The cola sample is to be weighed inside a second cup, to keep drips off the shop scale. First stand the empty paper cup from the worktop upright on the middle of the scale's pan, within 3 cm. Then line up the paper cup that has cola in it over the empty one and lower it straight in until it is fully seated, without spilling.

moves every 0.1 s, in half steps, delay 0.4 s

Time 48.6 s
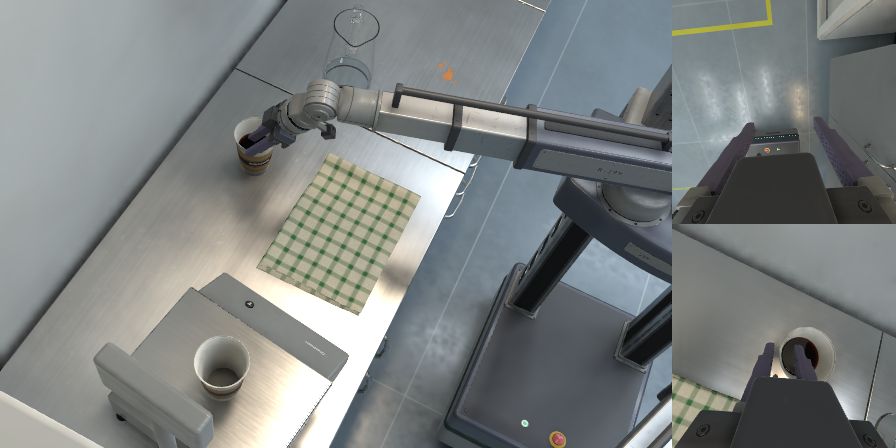C559 R490826485449584517513488599026e547773471 L601836286500600500410500544080e620773302

hold
L502498499
hold
hold
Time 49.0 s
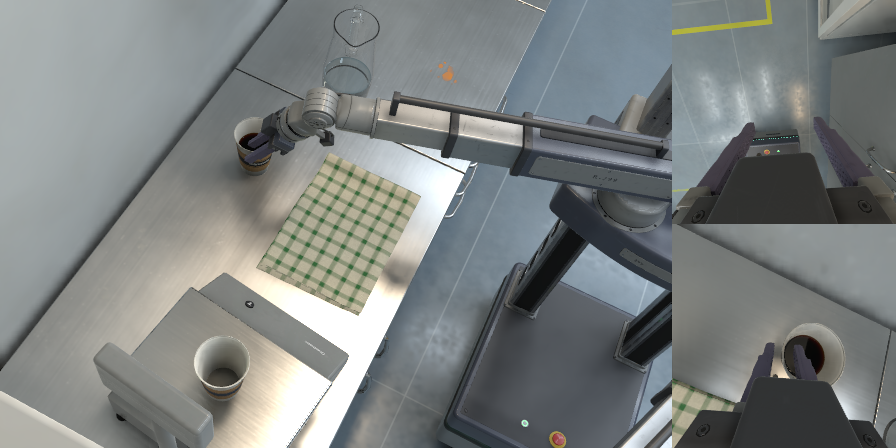C559 R489833485449584517513488599026e547779471 L601842286500600500410500544080e620779302

hold
R498496499500500500480
R496496501
R496496499
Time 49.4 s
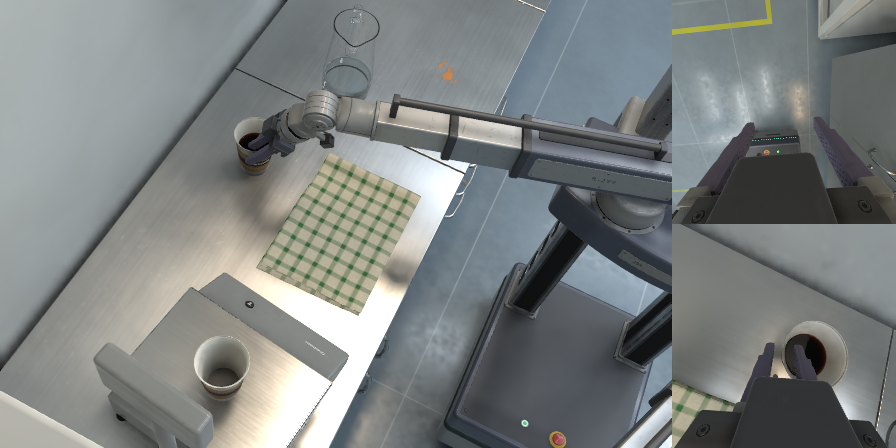C559 R490833485449584517513488599026e547780471 L601843286500600500410500544080e620780302

R500498500498500499500
hold
R502496501
hold
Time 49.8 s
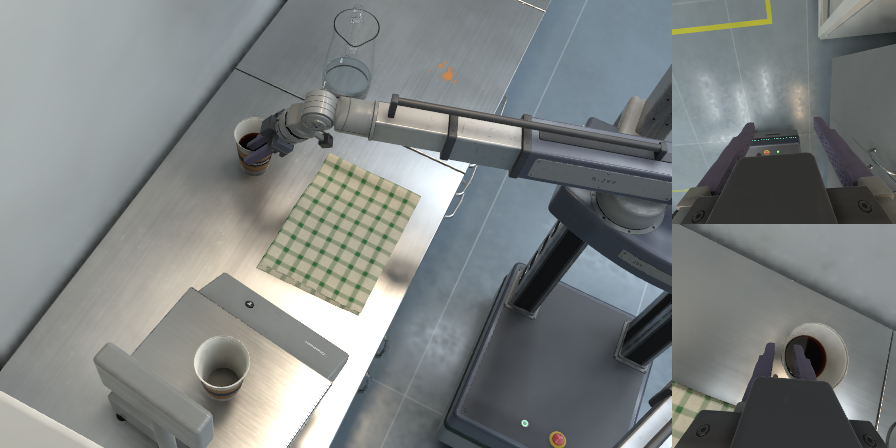C559 R489833485449584517513488599020e546780471 L601843286500600500410500544080e620780302

hold
hold
hold
R501494498 L502496501
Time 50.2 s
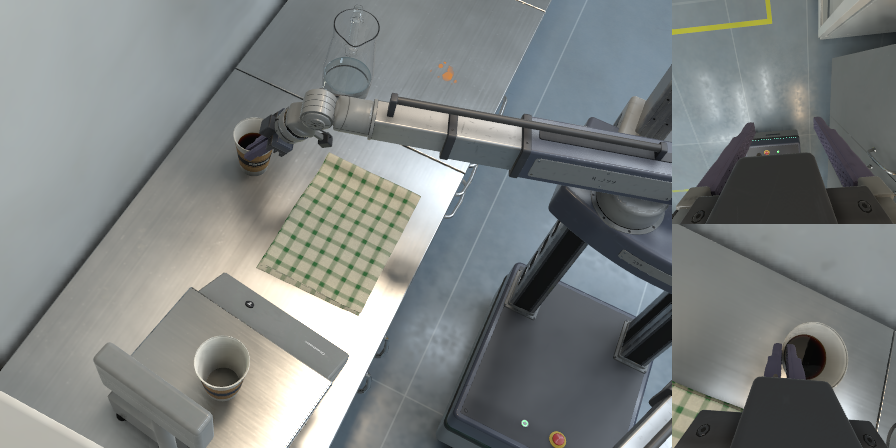C559 R489833485449584516513489599005e546780472 L601843286500600500410500544080e620780302

R501488498e500490500 L502488501e500490500
R501476498e500480500 L502478499e500480500
R502464501e500468500 L502466499e500468500
R504452501e502460499 L502456499e500460500
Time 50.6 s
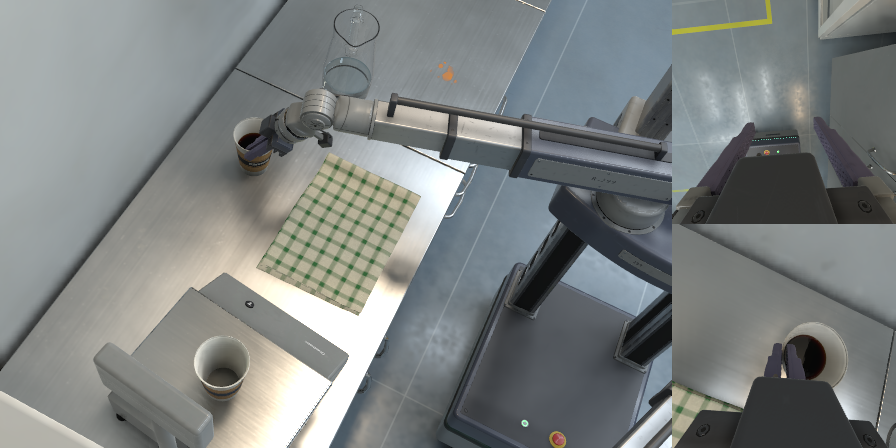C559 R489833485449584516513489599005e546780472 L601843286500600500410500544080e620780302

R504444499e505454497 L502448501e500454500
R502434499e509452497 L502438501e500452500
R502434499e507452496 L502436501e500452500
R502436501e507452498 L502436499e500452500
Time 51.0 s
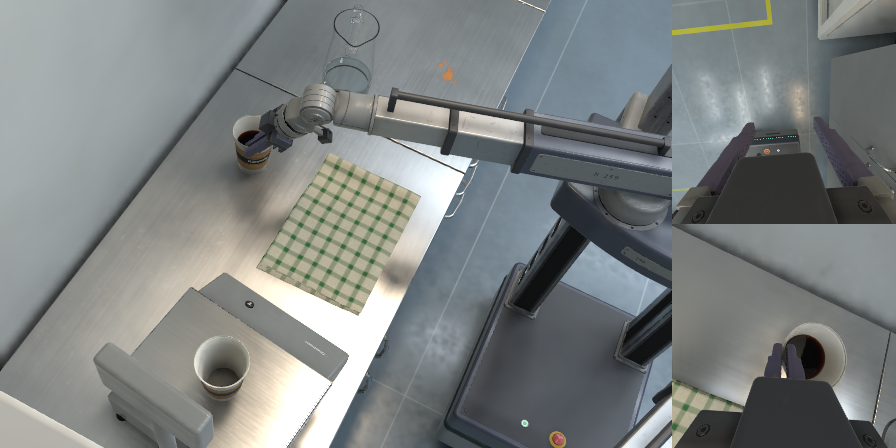C559 R489829485449585516513489599005e546777472 L601839286500600500410500544080e620777302

R502440501e502454499 L502438499e500454500
R502438501e502454499 L502436499e500454500
R504438499e502452499 L502436499e500452500
R504438499e502452499 L502436499e500452500
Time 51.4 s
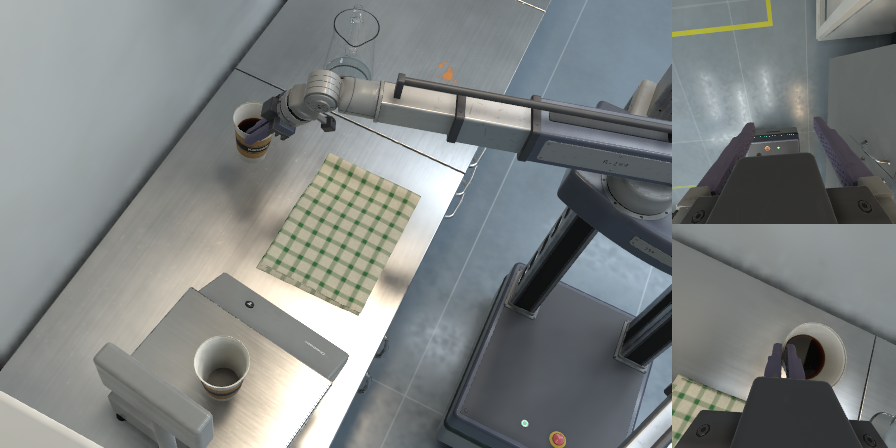C559 R489818485447583516513489599005e547767472 L601828286500600500410500544080e620767302

R502440499e501452498 L502438501e499452502
R502440499e498454499 L502438501e499454502
R502438499e502452499 L502436501e499452502
R504440501501500496500e502454499 L502438499e500454500
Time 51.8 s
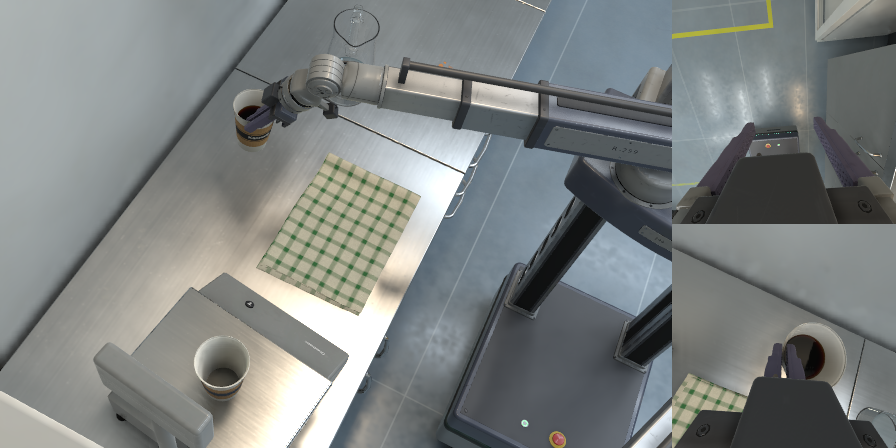C559 R489808485447583516513489599005e547757472 L601818286500600500410500544080e620757302

R502438501e500452500 L502436499e500452500
R502440499e500452500 L502436499e500452500
R502442499e499454502 L502438499e500454500
R502442499e499454502 L502438501e500454500
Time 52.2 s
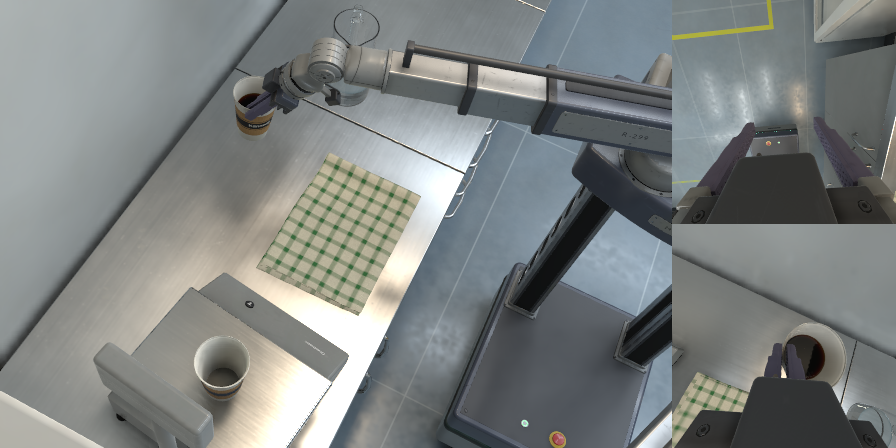C559 R489798485447583516513489599005e547747471 L601809286500600500410500544080e620747302

R502438501e501452502 L504436501e499452502
R504442501e501454502 L504440501e499454502
R504448499e497454503 L502446499e500454500
R502458499e493458504 L502456499e498458499
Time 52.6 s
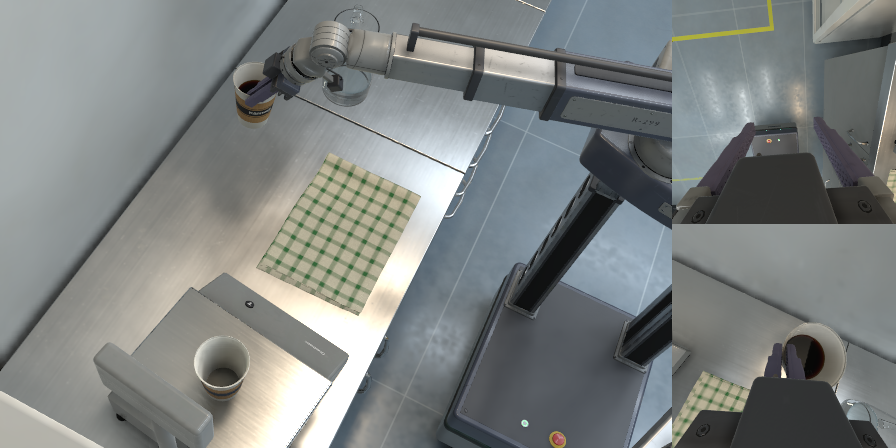C559 R489788485447583517513488598005e547737471 L601798286500600500410500544080e620737302

R502470499e493472502 L502470499e498472499
hold
hold
hold
